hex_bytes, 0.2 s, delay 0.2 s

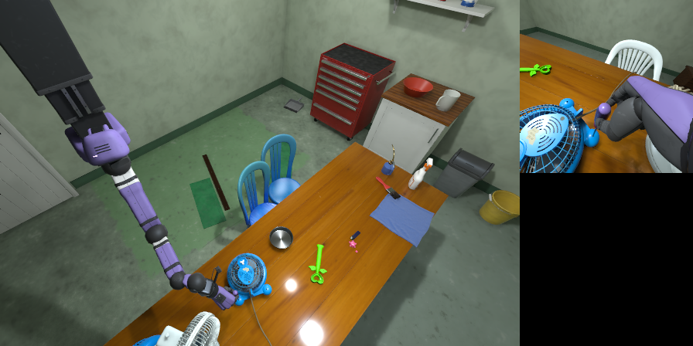R -125 1267 323, 28 89 36, 70 7 -71, 2, tips 16 31 121, 16 63 122, 7 32 70, -8 28 65, -17 31 56. Base. Camera 2238, 0 76 65, 100 0 0

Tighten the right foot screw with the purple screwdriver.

7FF8007FA71380BA0DFFF800800800800800800800800800800800800800800800800800800
